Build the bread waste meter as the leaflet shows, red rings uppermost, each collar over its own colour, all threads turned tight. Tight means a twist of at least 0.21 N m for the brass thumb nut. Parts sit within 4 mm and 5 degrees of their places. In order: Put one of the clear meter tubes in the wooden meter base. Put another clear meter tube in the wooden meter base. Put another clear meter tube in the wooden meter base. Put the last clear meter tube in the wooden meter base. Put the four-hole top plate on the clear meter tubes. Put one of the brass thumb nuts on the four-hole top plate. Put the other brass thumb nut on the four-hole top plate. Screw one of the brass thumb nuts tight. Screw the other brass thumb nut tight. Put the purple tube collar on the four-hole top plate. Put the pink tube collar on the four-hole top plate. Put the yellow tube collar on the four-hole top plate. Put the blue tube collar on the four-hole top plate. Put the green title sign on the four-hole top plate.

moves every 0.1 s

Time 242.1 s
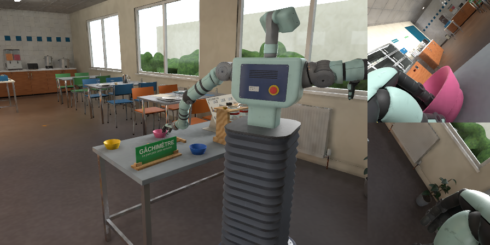C515 R733569632500600500555500583026t513521604i518559605m503559605e729519538 L462654739460588525575548454003t513470605i517455606m504454606e508573668

Lt504465481i498523488m500510493
Lt505465480i499524487
Lt505466481m501511494
hold
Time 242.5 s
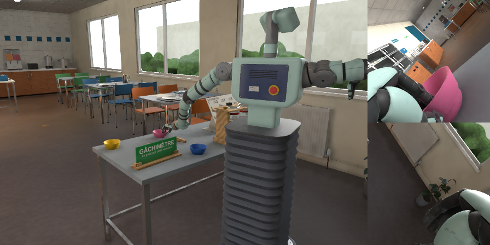C515 R733569632500600500555500583026t513521604i518559605m503559605e729519538 L461654739460588525575548454000t513468604i517455606m503454605e508573668

hold
L499480500
L499460500
L499451499e470453495
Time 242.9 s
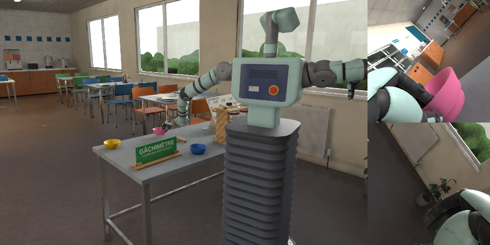C515 R733569632500600500555500583026t513521604i518559605m503559605e729519538 L461646739460588526575548454000t513467604i518456606m505454605e501565666

L500447498e475449498
L502445498e482446502
L504445500500501500500
L511447501500502500500
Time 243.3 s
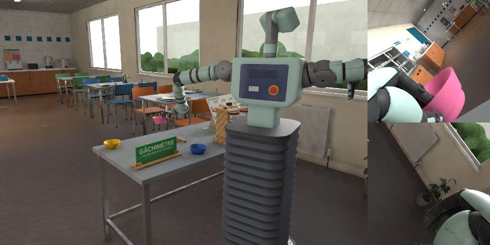C515 R733569632500600500555500583026t513521604i518559605m503559605e729519538 L462623739460588526574548453000t513467604i518456606m505454605e493542666

L520451501499503500500
L530458501499504500500
L539465501499505500500
L545474501499506500500
